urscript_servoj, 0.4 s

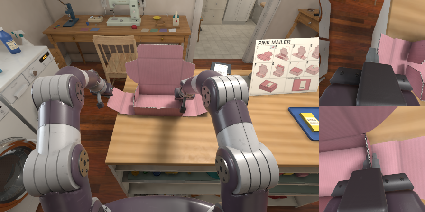R joints -8 35 19 78 -15 16 21, 638 -122 882, 54 0 -84, 1 -100 0, 6. L joints 11 33 19 74 16 25 -26, 636 273 908, 50 -3 -87, -4 -100 0, 0. Torso joints 609. Base. Head 0 47. Camera 20 1 1484, 68 0 -73, 0 -100 0
servoj([-0.1407, 0.6050, 0.3389, 1.3679, -0.2674, 0.2732, 0.3723]) # right
rq_move(238) # right
servoj([0.1886, 0.5797, 0.3364, 1.2875, 0.2791, 0.4421, -0.4533]) # left
rq_move(255) # left
set_torso([0.609])
set_base([0.000, 0.000, 0.0000])
set_head([-0.0006, 0.8208])

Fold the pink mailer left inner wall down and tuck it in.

servoj([-0.1406, 0.6135, 0.3544, 1.3558, -0.3178, 0.2533, 0.4183]) # right
rq_move(254) # right
servoj([0.0704, 0.4992, 0.2806, 1.3181, 0.1179, 0.5246, -0.1995]) # left
rq_move(171) # left
set_head([0.0006, 0.8207])
